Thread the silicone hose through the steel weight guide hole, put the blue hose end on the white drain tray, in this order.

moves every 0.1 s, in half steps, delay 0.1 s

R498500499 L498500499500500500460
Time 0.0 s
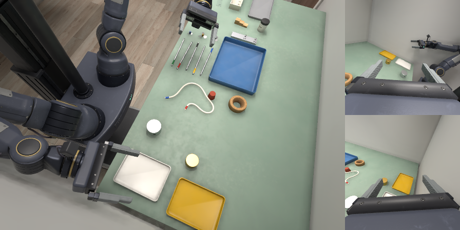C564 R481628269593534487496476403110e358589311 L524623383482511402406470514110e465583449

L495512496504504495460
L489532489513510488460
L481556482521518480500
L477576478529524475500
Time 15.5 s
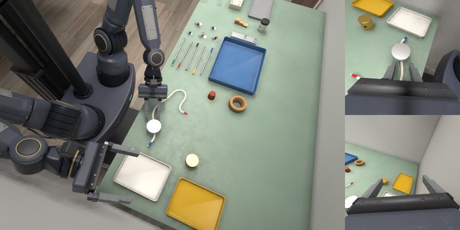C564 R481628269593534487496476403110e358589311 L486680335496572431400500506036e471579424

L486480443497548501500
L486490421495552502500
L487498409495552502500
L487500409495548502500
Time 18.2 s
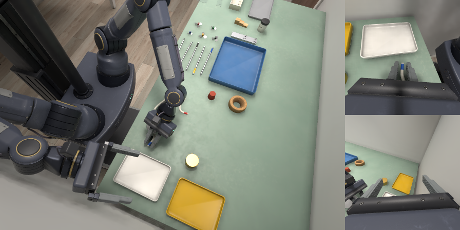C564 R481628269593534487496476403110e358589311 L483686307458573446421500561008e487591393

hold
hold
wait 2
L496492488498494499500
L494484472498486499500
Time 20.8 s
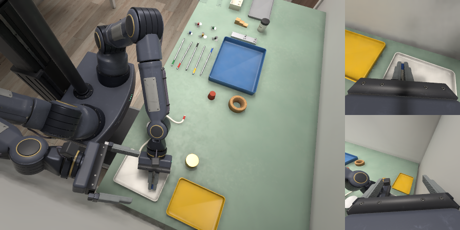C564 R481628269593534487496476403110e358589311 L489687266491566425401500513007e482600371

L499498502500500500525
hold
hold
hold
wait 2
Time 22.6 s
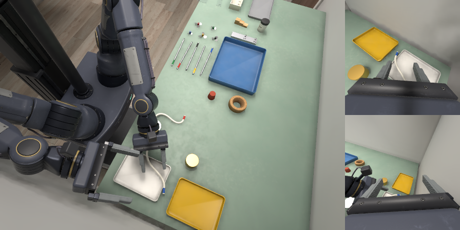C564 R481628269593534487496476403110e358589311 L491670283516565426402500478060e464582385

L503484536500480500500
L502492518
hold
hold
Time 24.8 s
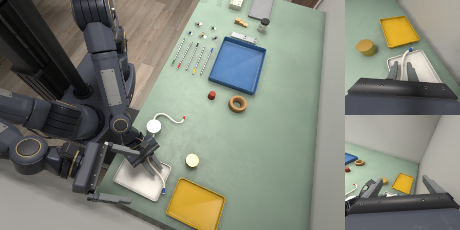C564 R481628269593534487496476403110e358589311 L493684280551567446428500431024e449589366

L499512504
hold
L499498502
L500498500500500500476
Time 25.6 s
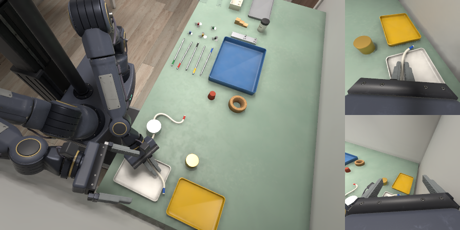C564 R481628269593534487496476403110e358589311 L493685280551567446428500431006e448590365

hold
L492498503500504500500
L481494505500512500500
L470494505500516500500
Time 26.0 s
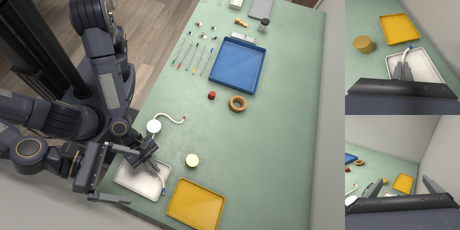C564 R481628269593534487496476403110e358589311 L491685281549567444425500434006e448589366

L465498506500518500500
L468506505500516500500
L477514504500510500500
L488514504500506500500e500504494
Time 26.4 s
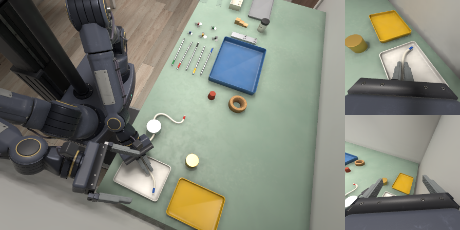C564 R481628269593534487496476403110e358589311 L484687281543567439418500443006e448588367

Le498502495
L497500501
hold
hold
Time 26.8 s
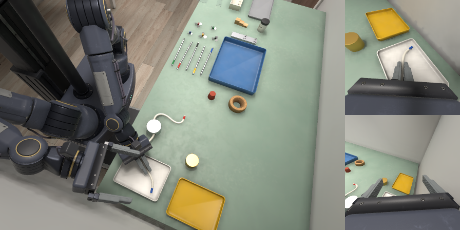C564 R481628269593534487496476403110e358589311 L484687281542567439418500443006e447588366

hold
L501498503500500500538
hold
hold
hold
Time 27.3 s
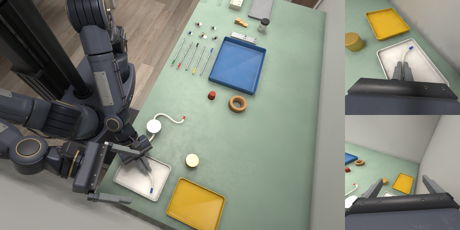C564 R481628269593534487496476403110e358589311 L484687281542567439418500443006e447588366

hold
hold
hold
hold
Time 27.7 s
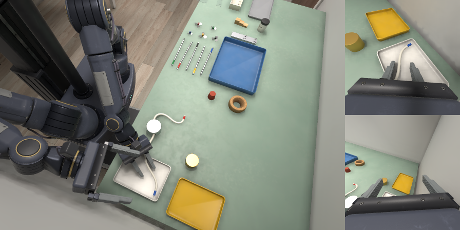C564 R481628269593534487496476403110e358589311 L484687281542567439418500443044e447588366

hold
hold
L499480502
L500458504500500500536
L500434517498502499500
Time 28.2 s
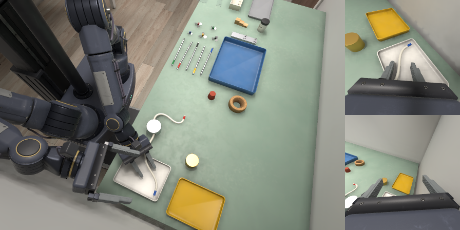C564 R481628269593534487496476403110e358589311 L484683281542567439418500443044e444586369

L500426532498504499500
L503428553498508499500
L507436569498512499500
L506442576498512499500
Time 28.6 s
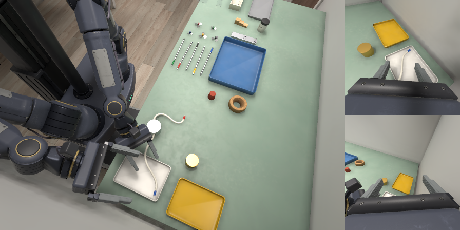C564 R481628269593534488496476403110e358589311 L484670290540566436415500447080e446578386

L506444576496512499500
L503454562498510499500
L502464548498508499500
L503480529
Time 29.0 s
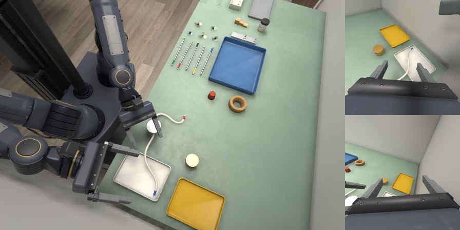C564 R481628269593534488496476403110e358589311 L485659304535564432411500454080e451573406

hold
hold
hold
hold
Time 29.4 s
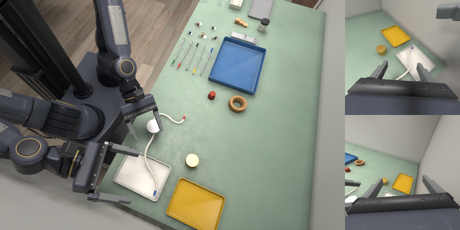C564 R481628269593534487496476403110e358589311 L486657306534564431411500455080e452573408

hold
hold
hold
hold
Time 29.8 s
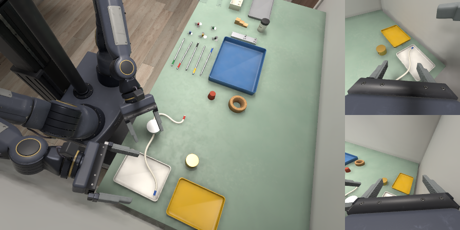C564 R481628269593534487496476403110e358589311 L486657306534564431411500455080e452573408

hold
hold
hold
hold
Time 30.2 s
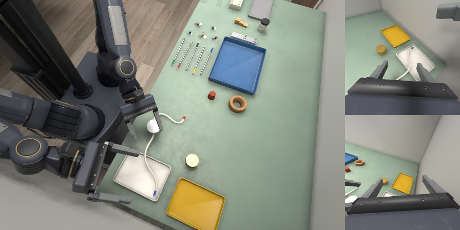C564 R481628269593534487496476403110e358589311 L486657306534564431411500455080e452573408

done
